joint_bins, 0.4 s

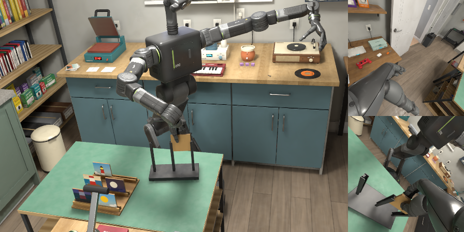R joints 92 49 -106 63 129 -98 -131, 456 -342 214, 6 7 -100, -78 63 -1, 2, tips 15 37 124, 24 54 125, 6 54 124, -10 43 56, -22 42 51. L joints -67 124 64 15 145 -93 -4, 499 573 450, -2 -74 -67, -94 -21 25, 96, tips 15 12 123, 21 -106 124, 4 -106 125, -13 -107 122, -28 -104 102. Torso joints 388. Base. Camera 1719 -1150 1215, -73 46 -50, 58 81 -9

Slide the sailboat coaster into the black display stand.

99 107 126 98 118 137 117 0 128 128 128 128 128 128 128 128 128 128 128 128 128 128 128 130 126 128 132 127 130 129 255 128 128 128 128 128 128 128 128 128 128 128 128 128 128 128 128 128 128 128
